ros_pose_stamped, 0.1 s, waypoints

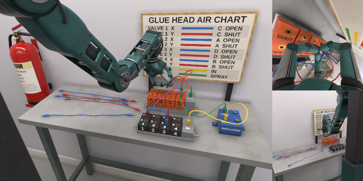R 596 -160 121, 27 -52 -81, 13 -81 57, 8, tips 0 -6 132, 13 7 136, -14 8 136. Base. Camera -189 -326 534, 80 35 -48, 37 -93 -5
pose: {position: {x: 0.5961, y: -0.1604, z: 0.1210}, orientation: {x: 0.945, y: 0.105, z: 0.113, w: 0.288}}
gripper: {position: 0.0080}
thumb: {thumb_x: 0.0000, thumb_y: -0.0064, thumb_z: 0.1320}
index: {index_x: 0.0127, index_y: 0.0074, index_z: 0.1358}
middle: {middle_x: -0.0136, middle_y: 0.0079, middle_z: 0.1360}
base: {forward: 0.0000, left: 0.0000, turn_left: 0.000}

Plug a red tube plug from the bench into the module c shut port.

pose: {position: {x: 0.6024, y: -0.1777, z: 0.1152}, orientation: {x: 0.936, y: 0.119, z: 0.073, w: 0.324}}
gripper: {position: 0.0000}
thumb: {thumb_x: 0.0000, thumb_y: -0.0067, thumb_z: 0.1325}
index: {index_x: 0.0031, index_y: 0.0016, index_z: 0.1289}
middle: {middle_x: -0.0036, middle_y: 0.0018, middle_z: 0.1288}
base: {forward: 0.0001, left: 0.0000, turn_left: 0.001}
